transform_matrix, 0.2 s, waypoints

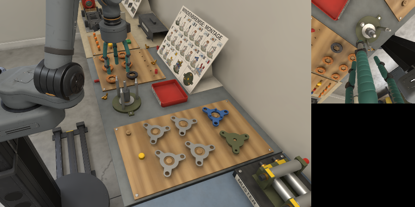R 393 156 1006, -1 0 -100, -13 -99 0, 76. Base. Camera 247 -659 1549, 27 68 -68, 93 -36 1
matrix: 0.991 -0.135 -0.005 0.393 -0.135 -0.991 0.003 0.156 -0.006 -0.002 -1.000 1.006; gripper: 0.076
base: 0.000 0.000 0.000

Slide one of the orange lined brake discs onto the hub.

matrix: 0.979 -0.203 -0.005 0.385 -0.203 -0.979 0.002 0.202 -0.005 -0.001 -1.000 0.978; gripper: 0.078
